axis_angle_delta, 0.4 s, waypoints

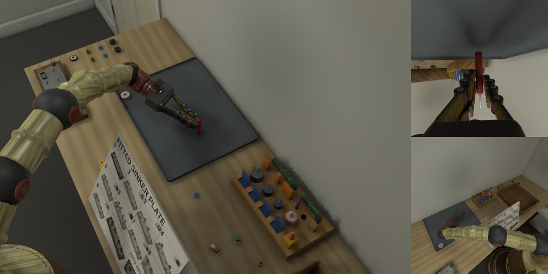R 636 500 82, 68 -66 -32, 70 71 5, 15. Base. Camera 491 -355 1196, 12 57 -81, 98 -22 -1

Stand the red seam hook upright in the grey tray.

position: -0.1 0.0 -0.4; rotation: -0.88 -0.08 0.47 3.9; gripper: 0.6
base: 0.0 0.0 0.0
